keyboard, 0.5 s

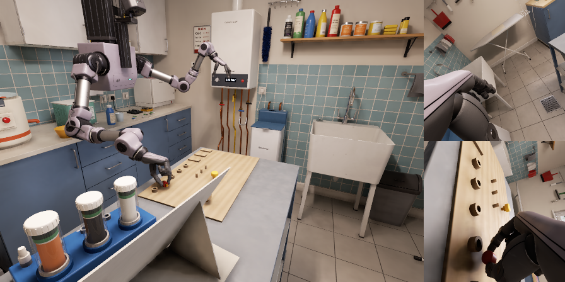R -192 462 792, 32 83 -46, 89 -10 45, 4, tips 12 33 124, 22 62 125, 5 44 69, -11 40 61, -27 38 56. L 68 73 1651, 0 100 0, -97 0 25, 96, tips 15 12 123, 26 -105 124, 5 -106 125, -16 -106 122, -40 -102 103. Base. Camera 496, 0 33 94, 100 -1 0

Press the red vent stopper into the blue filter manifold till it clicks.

R> a2 r101 s13 i5 e10 j3 x4 middle 0 0 -3 ring 0 1 -4 little 0 1 -2
